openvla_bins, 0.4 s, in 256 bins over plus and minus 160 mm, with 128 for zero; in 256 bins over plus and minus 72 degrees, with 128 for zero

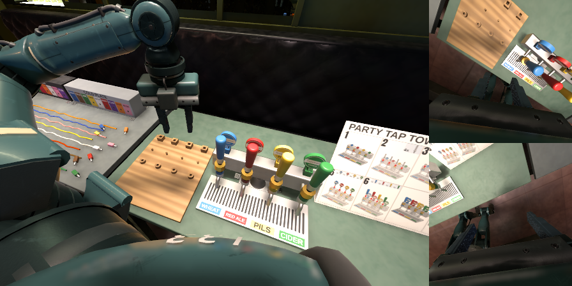R 460 167 117, 0 71 71, 85 37 -37, 110. L -87 -38 411, 0 71 71, 100 -3 2, 45. Base. Head 32 45. Camera 585, 0 -71 -71

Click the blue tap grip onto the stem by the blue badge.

128 128 128 128 128 128 255 127 128 128 128 128 128 103 128 128 128 128 128
